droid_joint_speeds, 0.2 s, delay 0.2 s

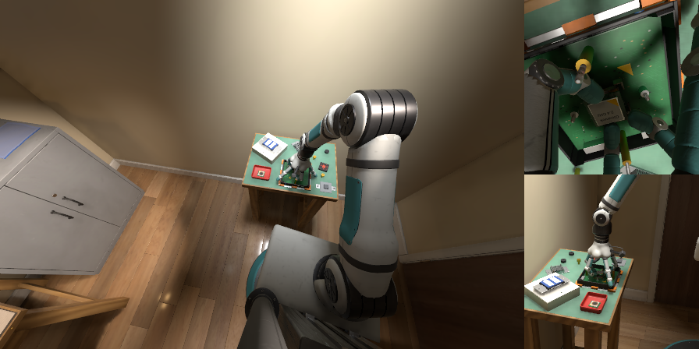R joints -20 42 108 8 29 -14, 530 189 25, -1 7 -100, 89 45 2, 35, tips 0 -26 132, 106 -35 135, 15 20 132, -15 21 133, -102 -33 138. Torso joints 704. Camera 7 209 834, 48 16 -86, 31 -95 0

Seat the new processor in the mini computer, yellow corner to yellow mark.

[-0.01, 0.04, -0.01, 0.01, -0.03, 0.00, 0.80, 0.000, 0.000, 0.000, 0.000, 0.000, 0.000, 0.000, 0.000, 0.000, 0.000, 0.000, 0.000, 0.000, 0.000, 0.000, 0.000]
